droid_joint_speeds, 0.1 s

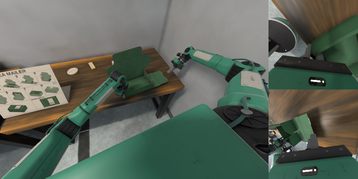R joints 59 69 -74 60 125 -76 -7, 588 -574 868, 11 59 -80, -19 -77 -60, 0. L joints 48 -2 -63 79 45 -96 108, 544 -138 821, 0 -13 -99, 68 -73 10, 17. Torso joints 661. Base. Head -24 52. Camera 124 -34 1444, 56 -25 -79, -41 -91 0

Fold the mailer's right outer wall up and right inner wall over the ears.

[-0.33, -0.25, 0.08, -0.32, 0.15, 0.14, -0.26, 1.00, 0.00, 0.00, 0.00, 0.01, 0.00, 0.00, 0.00, 0.92, 0.000, 0.000, 0.000, 0.00, 0.00, 0.00]
